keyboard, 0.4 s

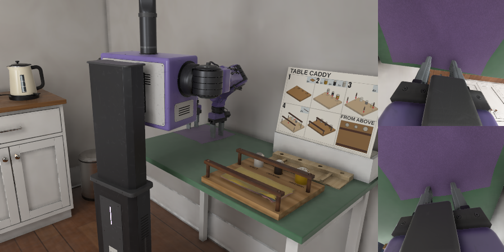R 155 546 1633, 0 100 0, 77 0 64, 48. L 26 547 1787, 0 100 0, -77 0 -64, 48. Base. Camera 567, 0 29 96, 100 -1 0

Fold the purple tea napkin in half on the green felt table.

R> f4 L> f4
